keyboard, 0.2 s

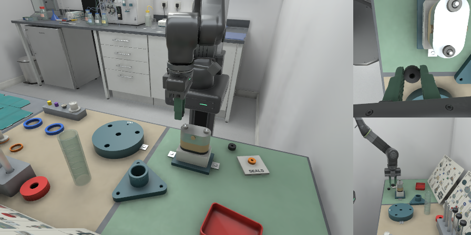R 14 305 502, 1 100 0, -26 0 -97, 23. Base. Camera 1279, 1 54 84, 100 -2 0

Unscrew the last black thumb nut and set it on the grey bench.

> a6 f19 w20 e8 x23
